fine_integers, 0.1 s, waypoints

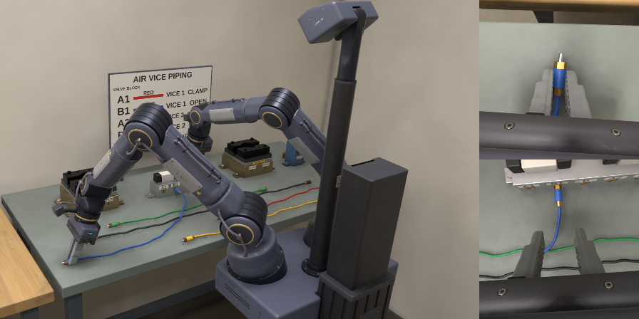R 557 64 148, 36 0 -93, 0 -100 0, 32. L 401 533 15, 2 34 -94, 100 -7 0, 12. Base. Camera -858 959 861, 73 -57 -38, -59 -80 7
55665,6384,14831,30884,-43,5675,3206,40136,53316,1472,-21023,-19697,-3723,1233,0,0,0

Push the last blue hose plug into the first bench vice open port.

55694,6392,14845,30872,-182,5499,3206,40205,53258,2050,-21030,-19695,-3735,0,-13,0,0
